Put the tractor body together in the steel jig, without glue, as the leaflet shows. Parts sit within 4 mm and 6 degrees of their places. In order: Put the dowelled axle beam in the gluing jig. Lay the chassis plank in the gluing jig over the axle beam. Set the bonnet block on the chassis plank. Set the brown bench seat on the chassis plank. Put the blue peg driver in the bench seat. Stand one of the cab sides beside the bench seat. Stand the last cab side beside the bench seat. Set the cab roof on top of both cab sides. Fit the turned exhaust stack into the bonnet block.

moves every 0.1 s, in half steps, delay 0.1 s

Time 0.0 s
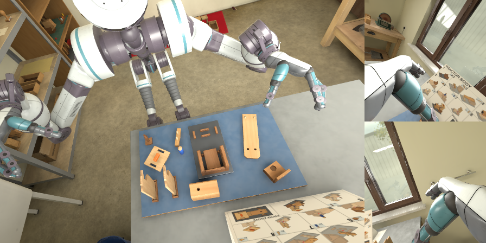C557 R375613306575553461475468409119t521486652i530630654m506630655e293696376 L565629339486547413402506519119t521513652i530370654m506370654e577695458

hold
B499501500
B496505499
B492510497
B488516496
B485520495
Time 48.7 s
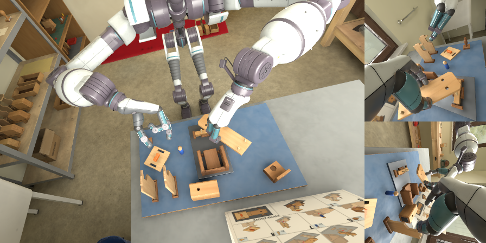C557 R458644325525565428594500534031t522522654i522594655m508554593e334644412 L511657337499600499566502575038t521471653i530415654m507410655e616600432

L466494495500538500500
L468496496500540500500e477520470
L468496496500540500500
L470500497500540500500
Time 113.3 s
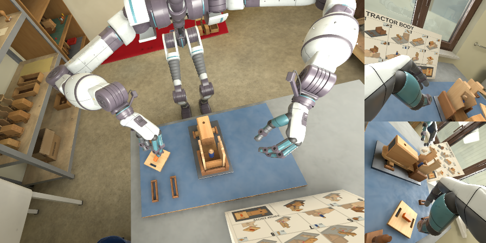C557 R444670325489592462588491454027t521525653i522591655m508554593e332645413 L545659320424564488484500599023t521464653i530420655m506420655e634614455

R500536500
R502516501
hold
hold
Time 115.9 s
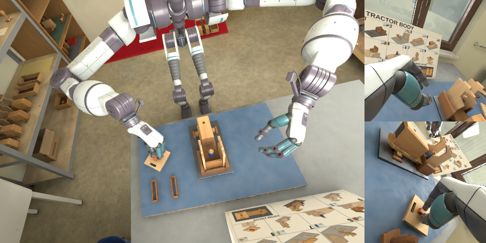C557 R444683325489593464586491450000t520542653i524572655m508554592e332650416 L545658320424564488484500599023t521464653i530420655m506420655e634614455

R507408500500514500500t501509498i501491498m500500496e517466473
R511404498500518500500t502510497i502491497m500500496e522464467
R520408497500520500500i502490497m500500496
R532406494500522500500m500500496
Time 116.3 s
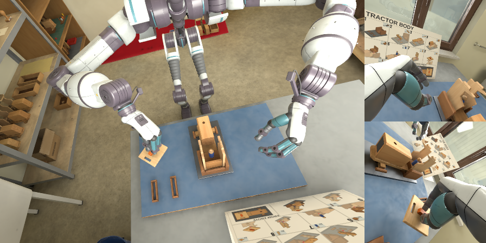C557 R445666325486593465581490442000t519542653i524571655m508554587e335644411 L545658320424564488484500599023t521464653i530420655m506420655e633614455

R545412493500526503500t502512497i501488496m501500496
R560418493500530503500t503514496i502487495m501500496
R576426489499534502500t502512497i501488496m500501497e597458420
R590438487500536500500t502514496i502487495e612454419
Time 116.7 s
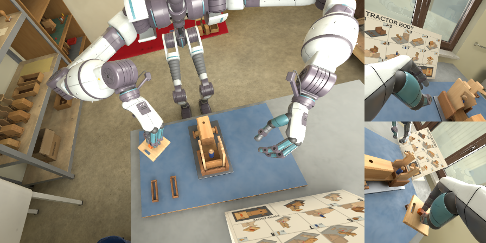C557 R453646324479593469568491428000t519542653i524571655m509554581e347638399 L544658320424564488484500599023t521464653i530420655m506420655e633614455

R600450487500538503500t503516495i503485495m500501499e627454420
R608460486500538503500t503518494i503483494e638458425
R612468484499538502500t503520493i503482493e643460435
R613472482499538502500t503519494e645460446
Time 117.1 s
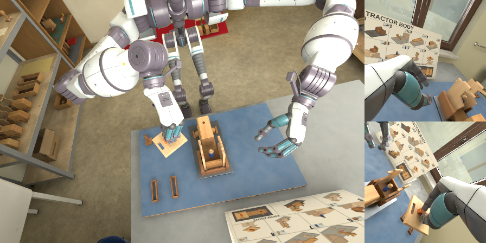C557 R471635321472593476548492412000t519543653i525570655m509556579e371629383 L545658320424564488484500599023t521464653i530420655m506420655e633614455

R615476483499538502500t504519494e644442457
R616478484499536502500e635408473
R600494487498532503500e611402488
R567518490497526500500e575434496
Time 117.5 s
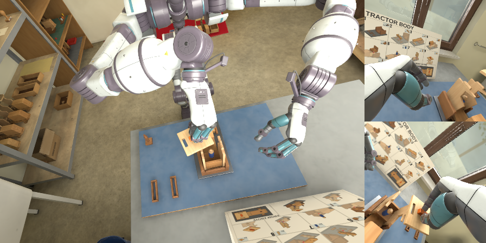C557 R494630318466593485523492403000t519543653i524570655m509556579e399617374 L545659320424564488484500599023t521464653i530420655m506420655e633614455

R535540493498518499500e537466500
R511542496e508476503
R501528496e496474505
R498518499
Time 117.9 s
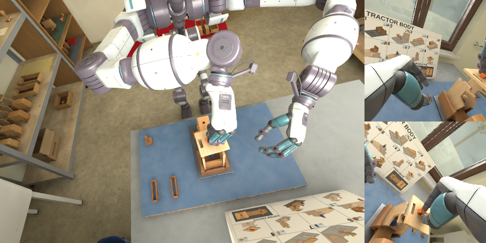C557 R504635317463592489509492401000t519543653i524570655m509556579e410607374 L545658320424564488484500599023t521464653i530420655m506420655e634614455

hold
R502506501t504513496i502487495m500500499
Rt503509498i501492498
hold
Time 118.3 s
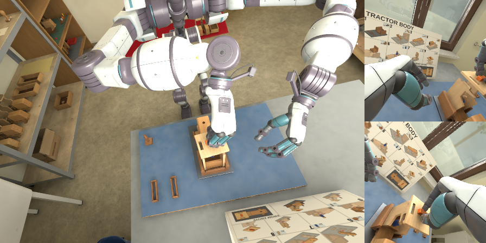C557 R503638317464592488510491401000t519543653i524570655m509556579e409605374 L545658320424564488484500599023t521464653i530420655m506420655e633613455

hold
R500502497499508502500e509488502
R498506496499514502500e516482502 Le502496501
R500508497e512478501
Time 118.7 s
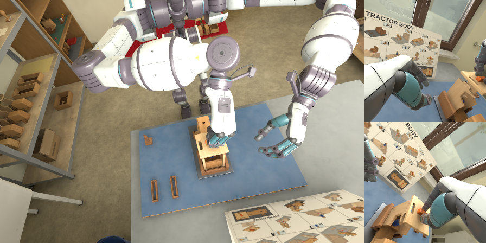C557 R503638317463592489508491401001t519542653i524571655m509556578e409605374 L545658320424564488484500599023t521464653i530420655m506420655e633613455

R500514497e503490502 Le500506500
R500510497500500500500i502490496e500492500
R499518502i501491497e501506498
R499520502e498506499
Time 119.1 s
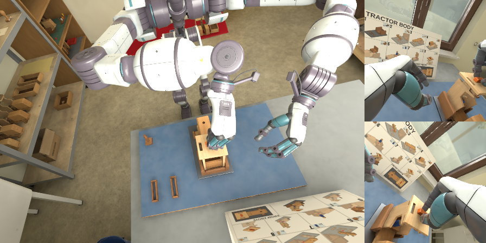C557 R503640316462592490503491400001t519542653i524571655m509556578e410602375 L545658320424564488484500599023t521464653i530420655m506420655e633613455

R500516500e498506499
R500510500
hold
hold
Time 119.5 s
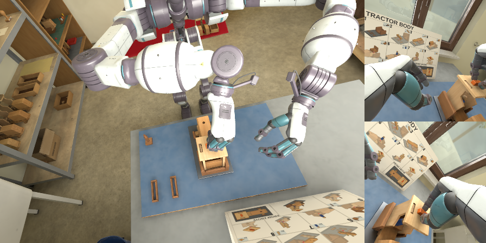C557 R503644316462592490504491400001t519542653i524571655m509556578e410604374 L545659320424564488484500599023t521464653i530420655m506420655e634614455

hold
Rt502507498i501493498
R498498499t500502499i500498499
Rt500499500i500501500
R500498500
Rt500499500i500501500
Ri500501500
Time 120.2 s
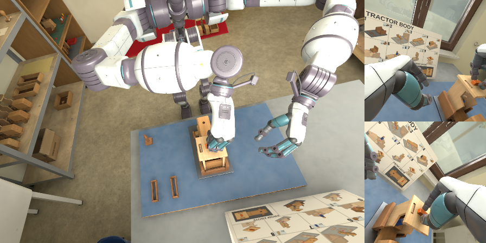C557 R503644316462592490504491400003t519541653i524573655m509556578e410603374 L545658320424564488484500599023t521464653i530420655m506420655e634614455

R500498500t500497500i499503500
Rt501494500i499507500m500498503
R500496500t502495500m500499505
Rt502498500m499499510
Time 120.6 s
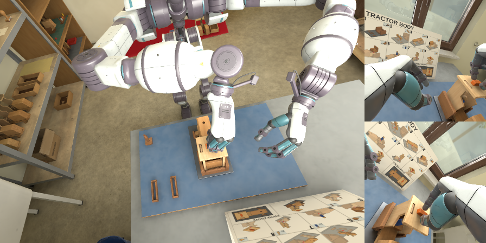C557 R503643316462592490504491400006t519539653i524575655m509556578e410603374 L545658320424564488484500599023t521464653i530420655m506420655e634614455

Rm499501507
R500500500m500500504
Rt501500500m500500503
Rm500500503
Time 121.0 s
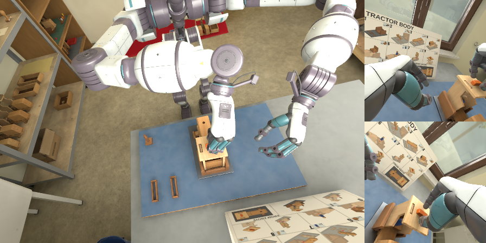C557 R503643316462592490504491400011t521536653i523580655m509554588e410603374 L545658320424564488484500599023t521464653i530420655m506420655e634614455

hold
R494488501t500498500i500502500m500500503
R485466506500500503500t500494500i499506500
R462466517498500506500t500491500i499509500m500500502e468460513
R433494530498498509500t500491500i499509499m500500501e437452521
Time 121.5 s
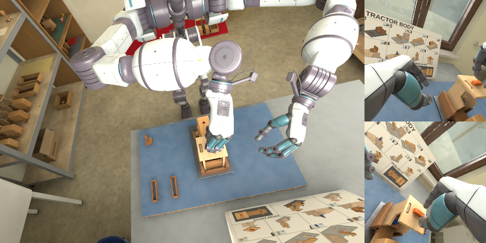C557 R501639317461592490504491400016t521532653i523584655m509554592e409602375 L545659320424564488484500599023t521464653i530420655m506420655e634614455

R409522539499498512500e414474521
R400536540500498513500e411498519
R401544539500498513500e414512518
R404544538500498513500e416508522
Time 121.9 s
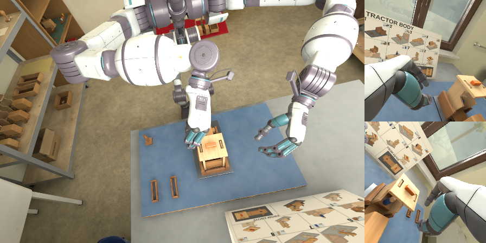C557 R483643325454588488506490401027t521525653i522591654m509554593e394596379 L544658320424564488484500599023t521464653i530420655m506420655e634614455

R405544541500498513500e420488530
R405540541500498513500e422482534
R405540541500498513500e425492534
R403542540500498513500
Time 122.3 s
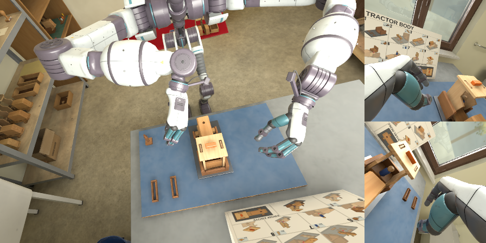C557 R463651333447584486509489401027t521525653i522591654m509554593e377595385 L545658320424564488484500599023t521464653i530420655m506420655e634614455

R403544540500498513500
R403544540500498513500e421518539
R410540538500498513500
R419534535499498512500
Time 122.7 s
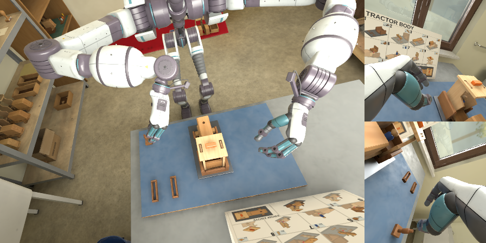C557 R443660341441579484512490401027t521525653i522591654m509554593e361598392 L545659320424564488484500599023t521464653i530420655m506420655e634614455

R442530524500500510500
R470526513501500506500
R493520502
hold
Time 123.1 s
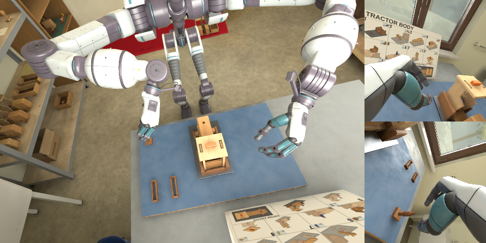C557 R433666345437576483514490401027t521525653i522591654m509554593e352602397 L544658320424564488484500599023t521464653i530420655m506420655e634614455

hold
hold
hold
R502520501t501504500e502500497
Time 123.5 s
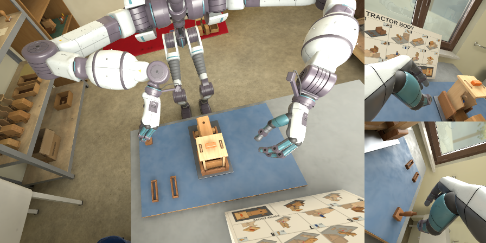C557 R433666345437576484514490401027t521525653i522591654m509554593e352603397 L545658320424564488484500599023t521464653i530420655m506420655e634614455

R502540501t500507500i500496500
R500550503
R499550502t500505500
R500540500t500504500i500497501
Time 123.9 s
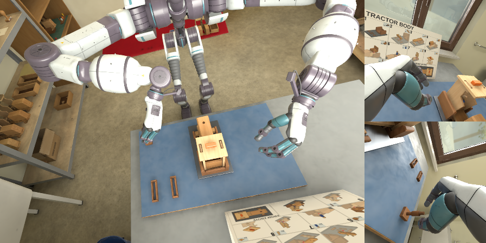C557 R433674345437576484514490401020t521531653i522588654m509554593e353605396 L545659320424564488484500599023t521464653i530420655m506420655e633614455

R500530500t500504500i500497501
R500514500t500504500i501496500
Rt500504500i501493500
Rt500504500i501493500
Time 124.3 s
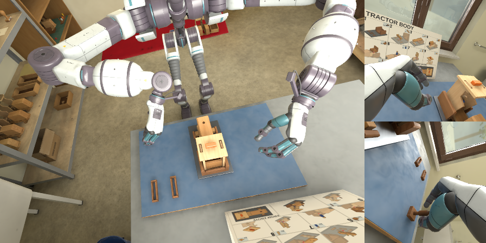C557 R433679345437576484514490401013t522536653i523585655m509554593e353609395 L545658320424564488484500599023t521464653i530420655m506420655e633614455

Rt500504500
Rt500504500i501494500
Rt500504500i501494500
Rt500504500i501494500
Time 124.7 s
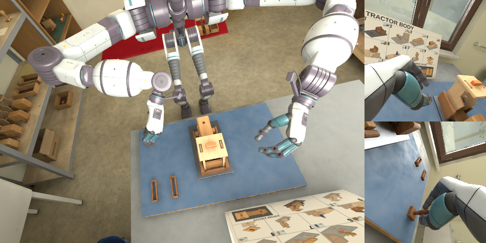C557 R433679346437576484514490401005t522540653i524577655m509554593e353609395 L545658320424564488484500599023t521464653i530420655m506420655e633614455

Rt499505500i500494500
Rt500503499i500496499
Rt501508497i501491497m500500498
Rt502513496i503487495m500499496
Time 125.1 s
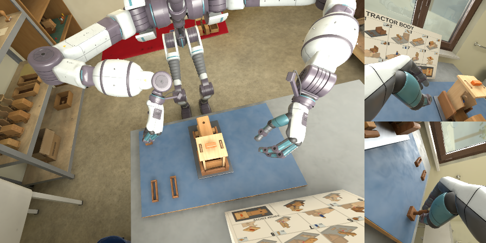C557 R433679346437576484514490401002t521542654i524574656m509554593e353609395 L545658320424564488484500599023t521464653i530420655m506420655e633614455

R500492500t502514495i503486495
R500478500t502515495i502486495m500500496e499482504
R503460500500498500500m500500496
R506446502500494500500m500500496
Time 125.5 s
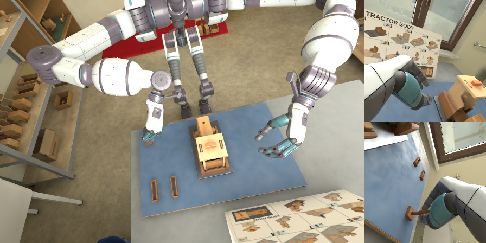C557 R433676345437576484514490401000t521542653i525572655m509554588e353607395 L545659320424564488484500599023t521464653i530420655m506420655e634614455

R519438504500486500500t502515496i502487496m500500496
R540438507500476500500e498466509
R561446508500468500500m500500496e509466502
R576458509501464498500e515472496
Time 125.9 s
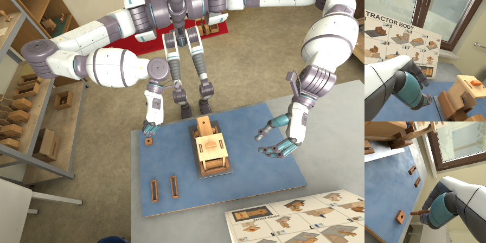C557 R438664346439576476526490404000t521543653i524572655m509554583e352602397 L544658320424564488484500599023t521464653i530420655m506420655e634614455

R579470511501464498500m500501497e518478493
R579476511500464500500e520482490
R580478510500462500500e520488490
R580478510501462498500t503515495m500501498e519488492
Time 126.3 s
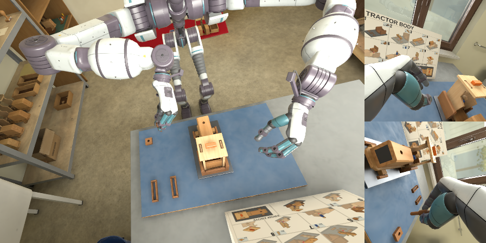C557 R455658348447575461549490413000t521543653i524572655m509555580e356596396 L545658320424564488484500599023t521464653i530420655m506420655e634614455

R580478510501462498500e519490492
R580476510500462497500e518488493
R580480510501462498500e519492492
R578478508501462498500e518490493
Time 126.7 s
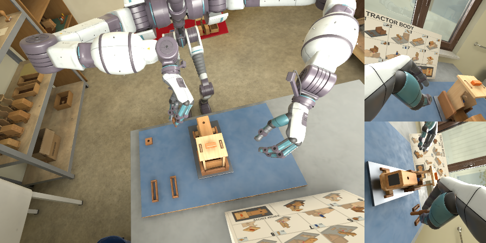C557 R472653349459576449570491429001t521543653i524572655m509556578e361594394 L545658320424564488484500599023t521464653i530420655m506420655e633614455

R580478507500462497500e519496492
R578478508500462497500e518492493
R576480509501464498500
R571478505501466498500
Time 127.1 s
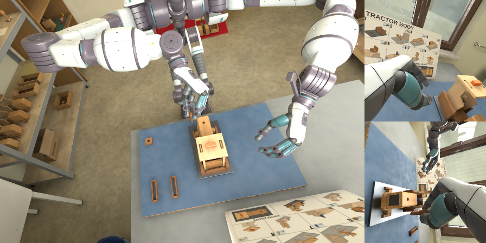C557 R488649351473576441586491450001t521543653i524572655m509556578e365592392 L545658320424564488484500599023t521464653i530420655m506420655e634614455

R552492504501474498500
R526514502
R506524499
R498520499
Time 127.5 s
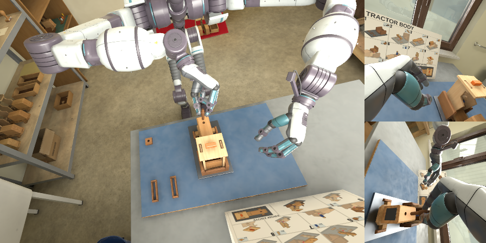C557 R498648351482576438592491462001t521543653i524572655m509556578e369592390 L545658320424564488484500599023t521464653i530420655m506420655e634614455

R498510499
R500504500
hold
hold
hold
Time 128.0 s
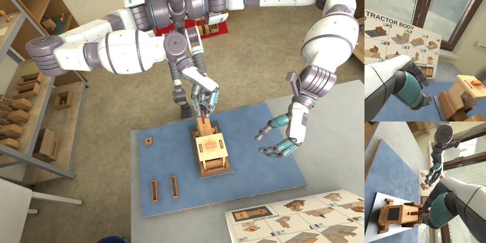C557 R497650351482576438592491462001t521543653i524572655m509556578e369594389 L545658320424564488484500599023t521464653i530420655m506420655e634614455

R496504499496500492500
R494508498492500487500e476524505
R494510498e482516504
R497510500498498496500
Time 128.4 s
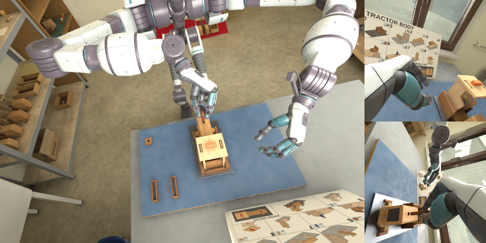C557 R497651351487575436591484462001t521543653i524572655m509556578e366596390 L545659320424564488484500599023t521464653i530420655m506420655e634614455

R502514501
R502518501500500500500
R500520500t504515496
R498518499
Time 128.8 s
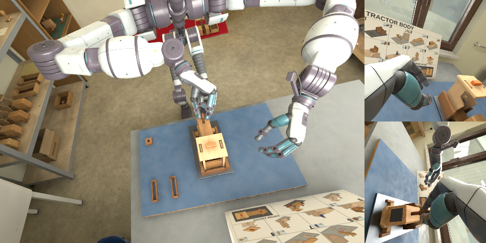C557 R497654351487575435591484463001t521543653i524572655m509556578e365599389 L545658320424564488484500599023t521464653i530420655m506420655e634614455

R498520499
R500518500
R500512500
hold
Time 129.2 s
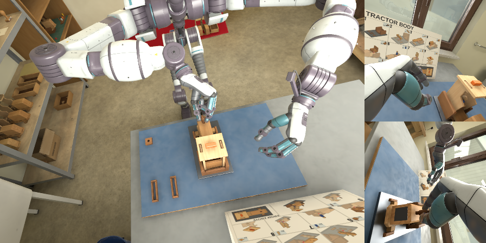C557 R497658351487575435591484463001t522543653i524572655m509556578e366601389 L545658320424564488484500599023t521464653i530420655m506420655e634614455

R500502500
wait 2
Rt502507498i501493498
Rt501500500i500499500
Rt500499500i500501500
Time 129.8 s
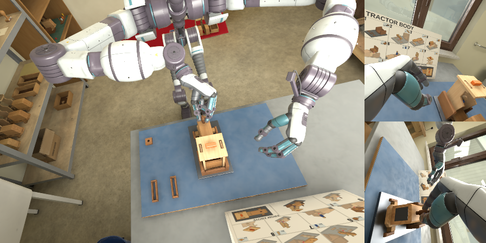C557 R497658351487575435591483463001t521543653i524572655m509556578e366602389 L545658320424564488484500599023t521464653i530420655m506420655e634614455

hold
Rt500499500i500501500
hold
Rt500495500i499505500m500500501
Rt501491500i499509499m500500502
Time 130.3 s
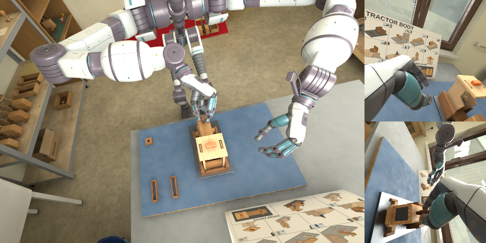C557 R497658351487575435591484463004t521541654i524575655m509556578e366602388 L545658320424564488484500599023t521464653i530420655m506420655e634614455

Rt501493499i499508499m500499509
Rt500497500i499504500m500499506
Rm500499509
Rm500500507
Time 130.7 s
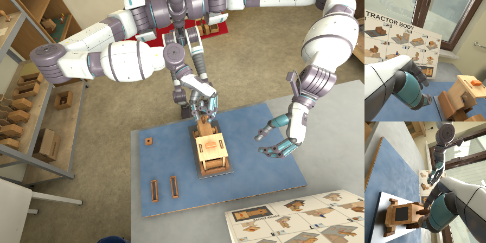C557 R497658351487575435591484463015t522533653i523583655m509554585e366602388 L545658320424564488484500599023t521464653i530420655m506420655e634614455

hold
hold
R500474500m500500502e501480506
R497448500e490464513
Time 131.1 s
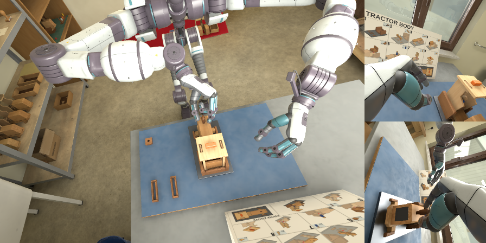C557 R497658351487575435591484463014t521534654i523583655m509554592e366602389 L545658320424564488484500599023t521464653i530420655m506420655e634614455

R482426504e474458525
R458424509e453460540
R432434511
R413450513
